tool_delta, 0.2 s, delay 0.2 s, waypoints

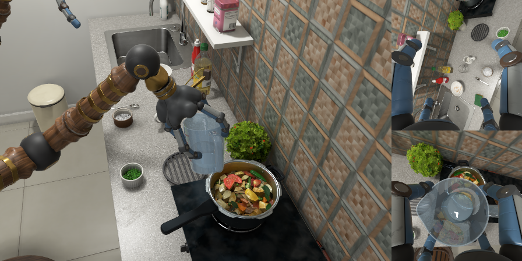R 47 668 676, 55 84 0, -26 17 -95, 126, tips 0 -79 178, 67 2 179, 0 67 179, -64 2 179. L -349 508 1138, 71 69 -11, -25 11 -96, 195, tips 0 110 179, 110 0 179, 0 -110 179, -110 0 179. Camera 1876, 3 69 72, 100 -4 0

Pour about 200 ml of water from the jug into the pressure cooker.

R547525513493509494485t500524498i461498489m499460489r538504489 L500500500500500500500
